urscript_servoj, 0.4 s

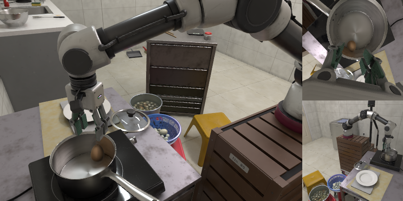R joints -77 55 55 0 70 -56, 491 628 201, 0 0 -100, 73 68 0, 56. Camera 8 712 597, 73 -42 -54, -49 -87 3
servoj([-1.3496, 0.9603, 0.9533, 0.0027, 1.2241, -0.9742])
rq_move(127)

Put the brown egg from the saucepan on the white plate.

servoj([-1.3583, 0.9821, 0.9288, 0.0037, 1.2285, -1.0022])
